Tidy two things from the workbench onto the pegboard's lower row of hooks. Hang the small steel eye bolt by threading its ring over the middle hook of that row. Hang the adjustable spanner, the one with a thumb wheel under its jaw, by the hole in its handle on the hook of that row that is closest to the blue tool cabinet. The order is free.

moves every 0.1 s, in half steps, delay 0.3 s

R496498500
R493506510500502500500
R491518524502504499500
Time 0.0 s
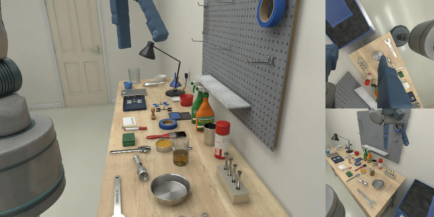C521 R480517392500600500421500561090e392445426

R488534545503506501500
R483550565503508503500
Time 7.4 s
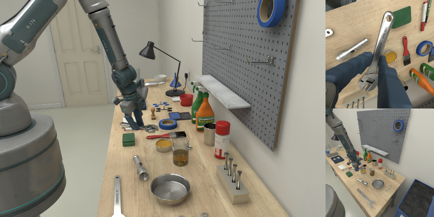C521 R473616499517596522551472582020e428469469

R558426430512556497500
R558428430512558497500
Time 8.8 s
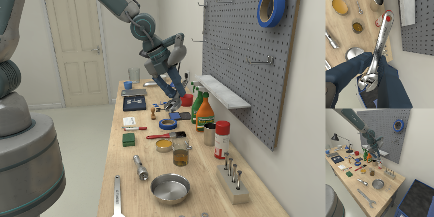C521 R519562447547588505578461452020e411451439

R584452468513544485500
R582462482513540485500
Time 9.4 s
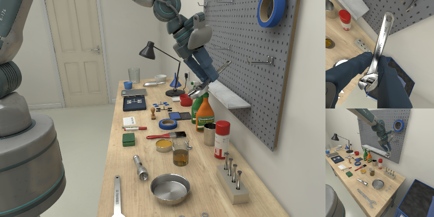C521 R544548436557582492542463417020e420456438

R496494500
hold
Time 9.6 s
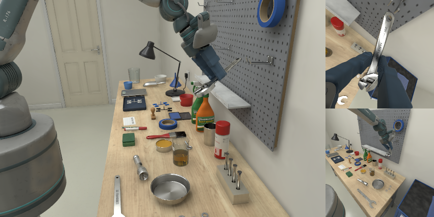C521 R547548436557582490534465413020e422458439

R500496500
R508492498499498498500
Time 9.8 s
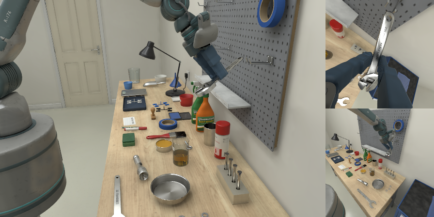C521 R547547436557581490533466412020e422457439

R518484496498498496500
R524480495498498495500
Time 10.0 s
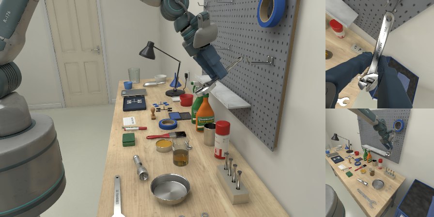C521 R547547436557581490534466412020e422458439

R525482497498498495500
R521492497
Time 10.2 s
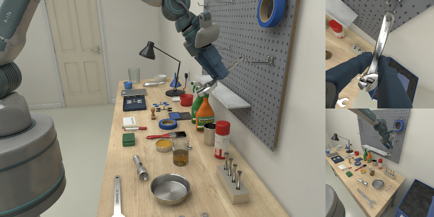C521 R549547436558581490534465413020e423458439

R515502500501498497500
R509508500
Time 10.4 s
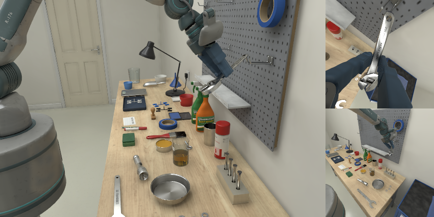C521 R552545436560580490534463413020e425459439

R504510500503498497500
R503514501505498496500
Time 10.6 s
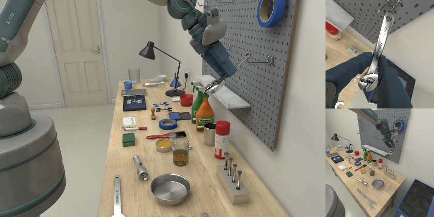C521 R555545435560579490534463413020e426461439

R503516503506498493500
R506518504508500490500
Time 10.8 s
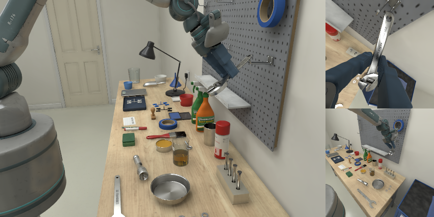C521 R556547436561579491534464413020e427461438

R507518506511502486500
R506518508512502483500
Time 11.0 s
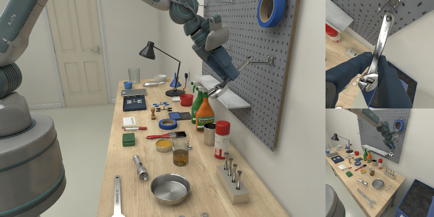C521 R557549436563578493534465413020e428462438

R507518510514504478500
R508520514518508476500
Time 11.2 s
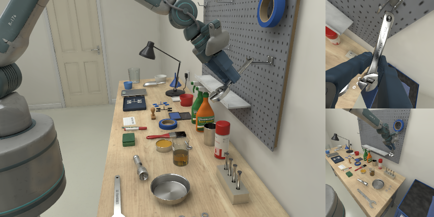C521 R558552436566575496532467411020e429462438

R509520516519510474500
R513520518520512471500
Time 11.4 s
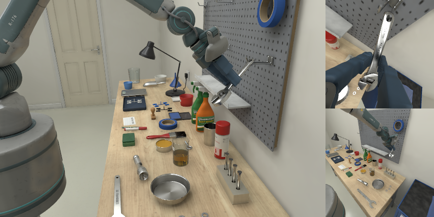C521 R559553437570572498530468410020e429463437

R513518518519514469500
R515516518517516470500
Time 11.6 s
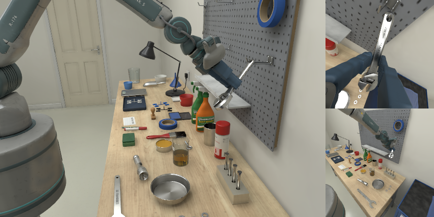C521 R560556439576565500524472407020e430463437

R517512519516516468500
R521510517515516469500
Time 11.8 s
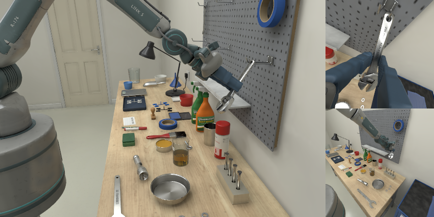C521 R562558440582557501517477404020e431465438

R524508513512514468500
R526504513510512469500
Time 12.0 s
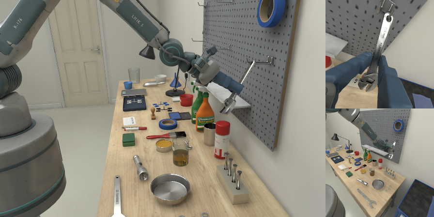C521 R565561443589545499507483402020e435468440

R528504509508512470500
R530502508506510471500
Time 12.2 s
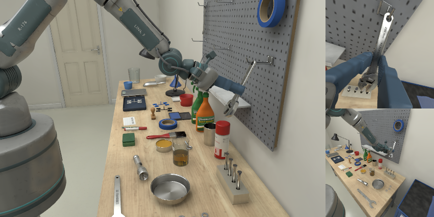C521 R568562444593535496500487401020e439472442

R532502507505510473500
R535500504504510474500
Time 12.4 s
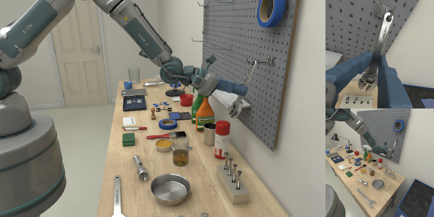C521 R571563445596525492495490401020e443477444

R533500505503508477500
R519500502501504484500
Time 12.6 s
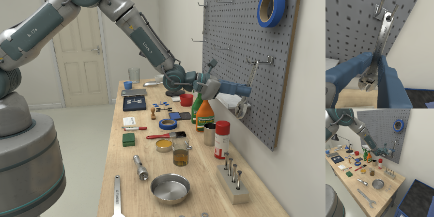C521 R574564446598518490492492401020e445480445

hold
R495494498
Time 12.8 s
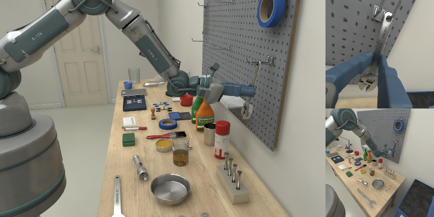C521 R579564447599508486487495401020e451488447

hold
hold
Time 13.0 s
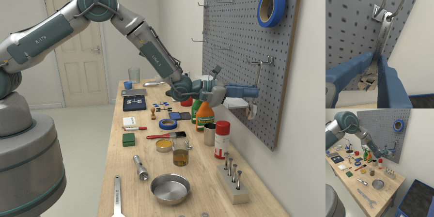C521 R580565447599505486486496401020e452490448

hold
hold
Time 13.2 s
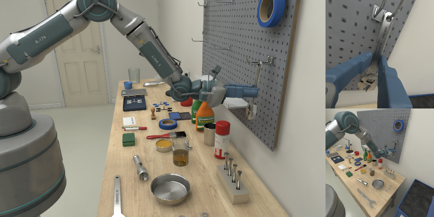C521 R580564447599505486486496401020e452490448

R498494501
hold
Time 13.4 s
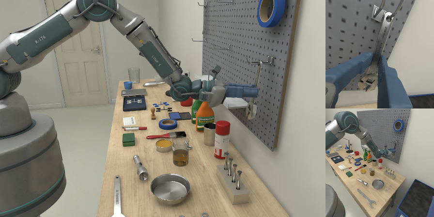C521 R580564447599505486486496401020e452490448

hold
hold
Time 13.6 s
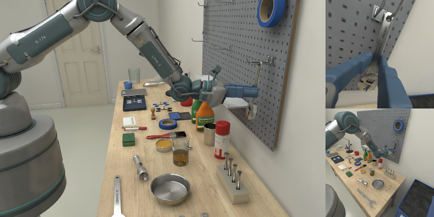C521 R580564447599505486486496401020e452490448

R496496500500500500517
hold
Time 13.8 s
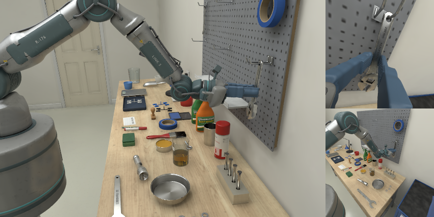C521 R580564447599505486486496401020e452490448

hold
hold
R492498497
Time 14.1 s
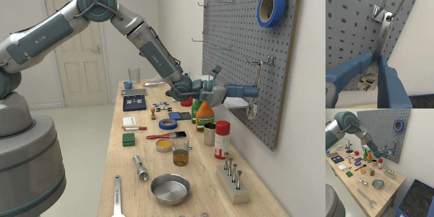C521 R580564447599505486486496401021e452490448

R488496492
R487494491
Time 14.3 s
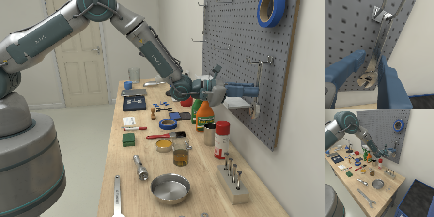C521 R580564447599505486486496401037e452490448

hold
hold
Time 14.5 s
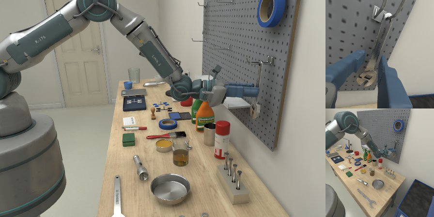C521 R580564447599505486486496401037e452490447

R496498502
hold
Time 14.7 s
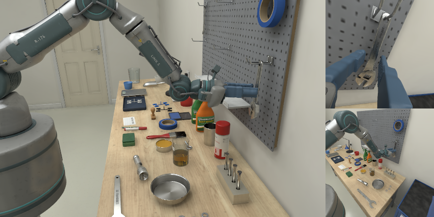C521 R579564446599505486486496401037e452489447

hold
R495496498
